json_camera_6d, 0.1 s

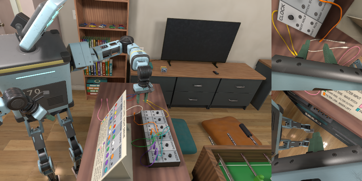R -415 137 824, 28 50 82, 77 39 -50, 0. L 38 67 1070, -6 84 54, -94 13 -30, 40. Base. Camera 781, 7 -83 -55
{"right": {"position": [-0.415, 0.137, 0.824], "rotation": [0.573, -0.771, 0.278, 0.772, 0.394, -0.499], "gripper": 0.000}, "left": {"position": [0.038, 0.067, 1.070], "rotation": [0.327, 0.528, -0.784, -0.943, 0.133, -0.304], "gripper": 0.040}, "base": [0.000, 0.000, 0.000]}

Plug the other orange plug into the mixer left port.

{"right": {"position": [-0.415, 0.137, 0.823], "rotation": [0.573, -0.771, 0.279, 0.772, 0.393, -0.499], "gripper": 0.000}, "left": {"position": [0.014, 0.082, 1.096], "rotation": [0.348, 0.686, -0.640, -0.929, 0.160, -0.334], "gripper": 0.040}, "base": [0.000, 0.000, 0.000]}
